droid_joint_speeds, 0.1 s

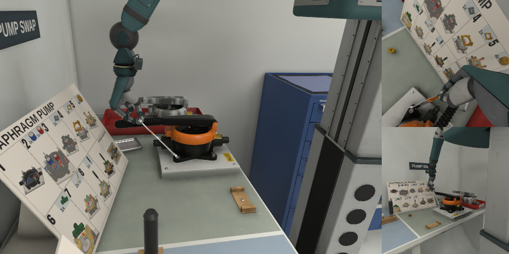R joints -4 79 69 31 -9, 584 47 175, -57 -14 -81, 79 18 -59, 0, tips 14 42 123, 18 50 124, 7 45 63. Torso joints 982. Base. Camera 455 800 478, -3 -92 -39, -100 2 4

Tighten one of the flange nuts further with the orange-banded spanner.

[-0.13, -0.04, 0.05, -0.03, -0.24, 1.00, 0.000, 0.000, 0.000, 0.000, 0.000, 0.000, 0.000, 0.000, 0.000, 0.001, 0.000, 0.000, -0.01]
